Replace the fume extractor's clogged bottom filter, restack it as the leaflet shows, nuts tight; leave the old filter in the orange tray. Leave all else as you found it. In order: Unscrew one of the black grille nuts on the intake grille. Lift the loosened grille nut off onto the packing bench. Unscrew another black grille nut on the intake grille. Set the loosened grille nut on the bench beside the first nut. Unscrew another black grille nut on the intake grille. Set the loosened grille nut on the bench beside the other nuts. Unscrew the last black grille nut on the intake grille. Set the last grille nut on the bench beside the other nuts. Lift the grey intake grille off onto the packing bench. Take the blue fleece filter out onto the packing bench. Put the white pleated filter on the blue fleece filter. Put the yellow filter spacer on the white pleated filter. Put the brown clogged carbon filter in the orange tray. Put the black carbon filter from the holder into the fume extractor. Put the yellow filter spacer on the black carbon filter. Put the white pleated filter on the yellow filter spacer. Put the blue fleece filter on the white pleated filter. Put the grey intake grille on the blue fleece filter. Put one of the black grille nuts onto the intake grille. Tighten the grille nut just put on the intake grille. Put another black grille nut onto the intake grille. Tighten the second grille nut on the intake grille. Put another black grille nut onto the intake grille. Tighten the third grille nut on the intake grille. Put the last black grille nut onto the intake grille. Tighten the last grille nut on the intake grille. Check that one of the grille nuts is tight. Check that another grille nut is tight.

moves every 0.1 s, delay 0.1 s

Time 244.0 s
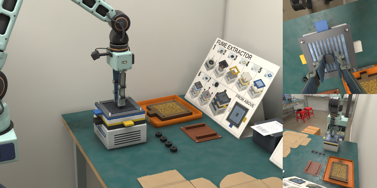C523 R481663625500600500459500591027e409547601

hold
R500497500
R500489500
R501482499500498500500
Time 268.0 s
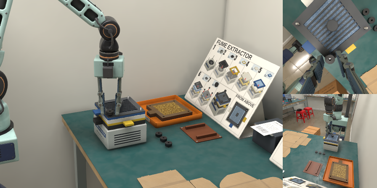C523 R473664607500600500600500506035e404542591

R500500499500445500500
R500500500500446500500
R500500500500445500500
R500500500500445500500
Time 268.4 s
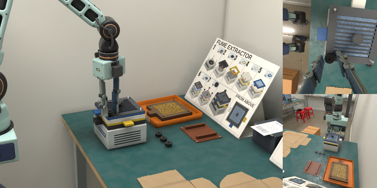C523 R473664606500600500563500578035e405541587

R500500500500445500500
R500500500500444500500
R500500500500446500500
R500500500500446500500
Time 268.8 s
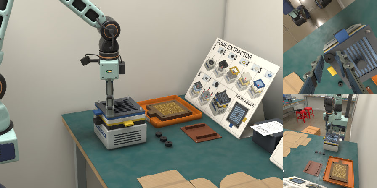C523 R473664607500600500483500598035e406541585

R500500500500445500500
R500500500500445500500
R500500500500445500500
R500500500500446499500
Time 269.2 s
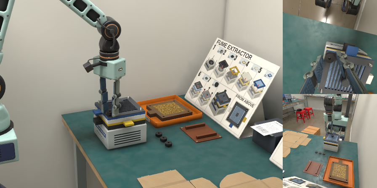C523 R473664607500600500415500553035e407541583

R500500500500445499500
R499500499500444500500
R500500500500446500500
R500500500500445500500
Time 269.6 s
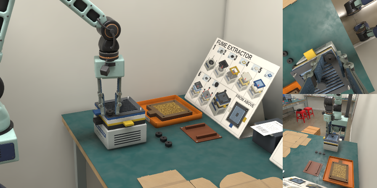C523 R473664606500600500404500473035e408541580

R500500500500446500500
R500500500500445500500
R500500500500445500500
R500500500500453500484
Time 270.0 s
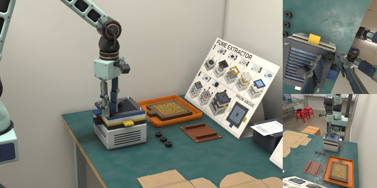C523 R473664607500600500456500410035e409541579

R500500500500491500500e498500503
R500500500500533500500
R500500501500552500500
R500500500500554500500
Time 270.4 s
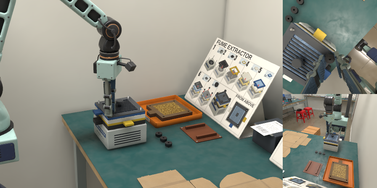C523 R473664606500600500469500405024e409541579

R500500501500555500500
R500500501500555500494
R500500501500556500500
R500500501500555500500
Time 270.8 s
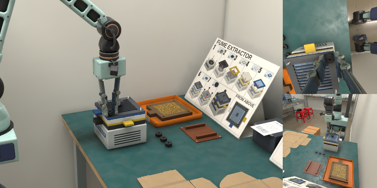C523 R473664606500600500409500459024e408541581

R500500501500555500500
R500500501500554500500
R500500501500554500500
R500500501500556500500
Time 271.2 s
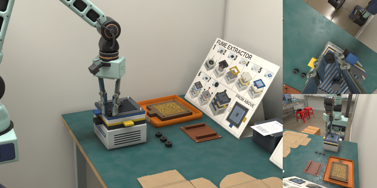C523 R473664606500600500408500540024e407541582

R500500501500556500500
R500500501500555500500
R501500501500554500500
R501500501500555500500
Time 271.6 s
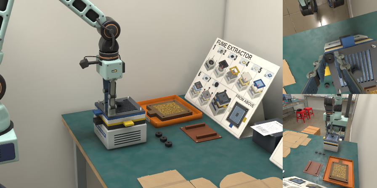C523 R473664606500600500469500595024e406541584

R501500501500556500500e497500509
R501500501500554500500
R500500501500554500500
R500500501500555500500
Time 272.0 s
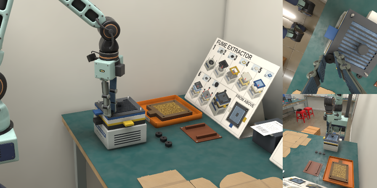C523 R473664606500600500550500586024e405541588

R500500501500556500500
R500500501501555500500
R500500501501554500500
R500500501500555500500
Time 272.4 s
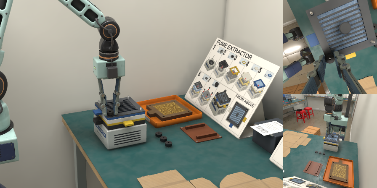C523 R473664606500600500598500521024e404542590

R500500501500555501500
R500500501500555501500
R500500501500555500500e495503513
R500499501500550500500
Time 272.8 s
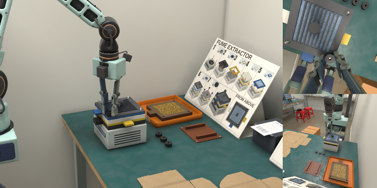C523 R473664606500600500580500441024e403542594

R500499501500532500500
R500499501500511500500
hold
hold
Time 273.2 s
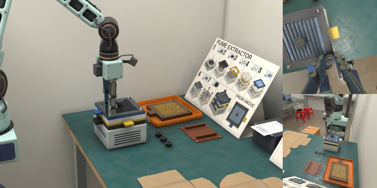C523 R473664606500600500543500410024e402543597

R500499501500476500511
R500500501500453500500
R500500500500445500500
R500500500500444500500
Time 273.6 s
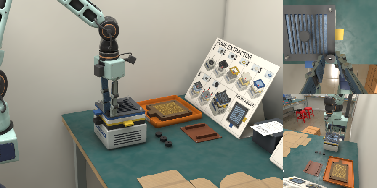C523 R473664607500600500570500429035e403543595

R500500500501444500500
R500500500501444500500
R500500499500445499500
R500500499500446499500
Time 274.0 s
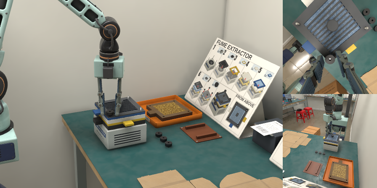C523 R473664607500600500600500506035e404542591

R500500500500446500500
R500500500500445500500
R500500500500445500500
R500500500500446500500
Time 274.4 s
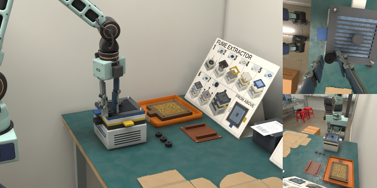C523 R473664607500600500562500578035e405541587

R500500500500445500500
R500500500500445500500
R500500500500446500500
R500500499500444499500
